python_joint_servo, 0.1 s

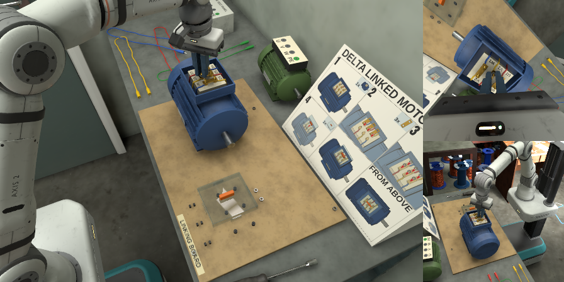R joints -30 29 76 0 75 166, 575 300 241, 0 1 -100, -69 73 0, 9. Torso joints 402. Base. Camera 374 -309 754, 21 59 -78, 92 -39 -5
arm.servo_j([-0.525, 0.508, 1.323, 0.006, 1.306, 2.906])
arm.gripper.move(0.009)
torso.move(0.402)
base.move(0.000, 0.000, 0.000)

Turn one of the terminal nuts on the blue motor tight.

arm.servo_j([-0.524, 0.508, 1.324, 0.005, 1.306, 2.904])
arm.gripper.move(0.024)
